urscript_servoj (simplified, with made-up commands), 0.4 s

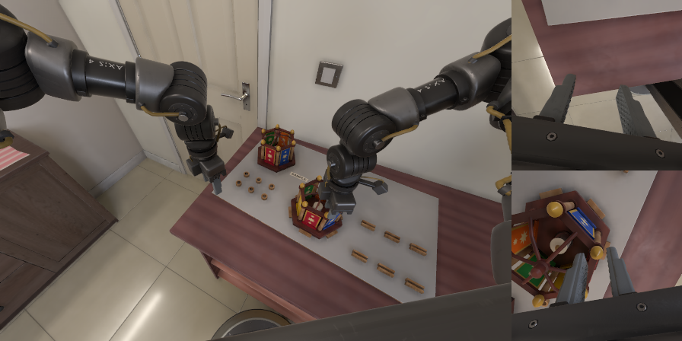R joints 110 34 -123 135 -68 -2 105, 385 -267 159, -1 -8 -100, -98 18 0, 24. L joints 111 6 -115 101 -64 17 -56, 495 60 205, -1 0 -100, -87 -50 1, 50. Torso joints 832. Base. Camera 128 -12 663, 65 -10 -75, -15 -99 0
right: servoj([1.9173, 0.5973, -2.1509, 2.3525, -1.1838, -0.0308, 1.8396])
right: rq_move(198)
left: servoj([1.9366, 0.1087, -2.0144, 1.7597, -1.1098, 0.2900, -0.9826])
left: rq_move(139)
set_torso([0.832])
set_base([0.000, 0.000, 0.0000])

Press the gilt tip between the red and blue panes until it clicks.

right: servoj([1.9036, 0.6790, -2.1398, 2.3613, -1.1417, -0.0611, 1.7733])
right: rq_move(200)
left: servoj([1.9365, 0.1080, -2.0149, 1.7584, -1.1100, 0.2905, -0.9832])
set_base([0.000, 0.000, 0.0002])
